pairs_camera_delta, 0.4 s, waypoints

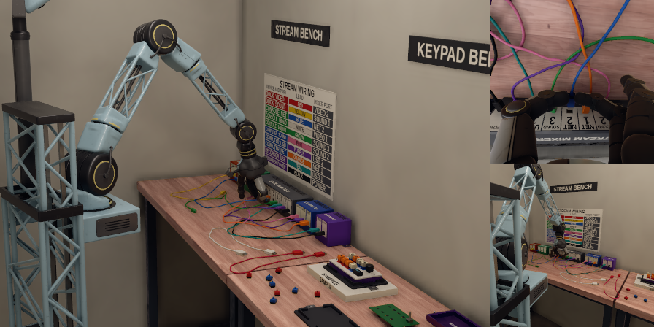R 49 132 2842, 21 91 36, -39 -26 88, 7, tips 0 -17 158, 30 95 176, 0 14 160, -30 95 176. Base. Camera 818, 1 -97 -23

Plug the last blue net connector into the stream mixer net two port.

position x=+7 y=+2 z=+3 rotation rx=+0.0 ry=-0.4 rz=-0.6 grip=-7 thumb thumb_x=+0 thumb_y=+18 thumb_z=-11 index index_x=+0 index_y=+0 index_z=+0 middle middle_x=+0 middle_y=-27 middle_z=-18 ring ring_x=+0 ring_y=+1 ring_z=+0 | base forward=+0 left=+0 turn_left=+0.0
